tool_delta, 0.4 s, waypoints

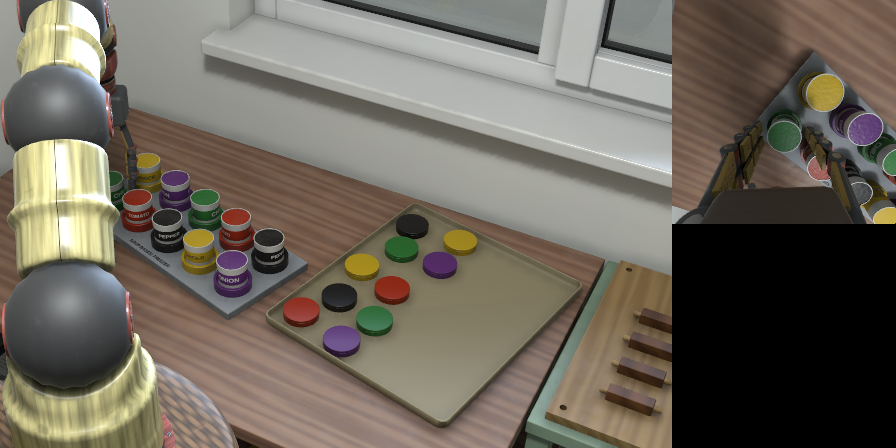R -384 1046 1503, 0 100 -2, 100 0 -1, 68. Base. Camera 1117, 1 60 80, 100 -2 0

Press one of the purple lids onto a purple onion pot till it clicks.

R487517464500501503500 B500500500
